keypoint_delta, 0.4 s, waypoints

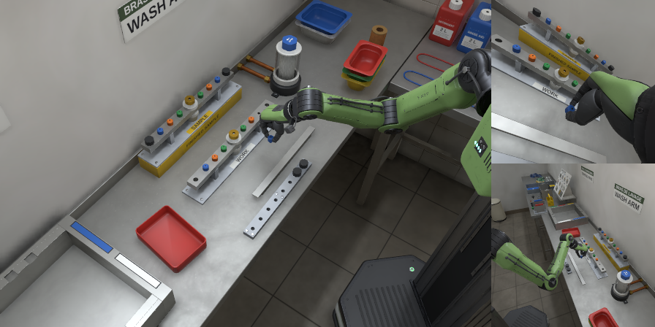R 92 1081 958, 0 100 0, -77 0 64, 5, tips 15 33 124, 15 61 126, 7 45 63, -10 43 55. Base. Camera 1183, 1 79 62, 100 -1 0

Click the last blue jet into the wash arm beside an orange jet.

R483487572491501500508501501t501515495i502485495m500500500r500501500 B499500499
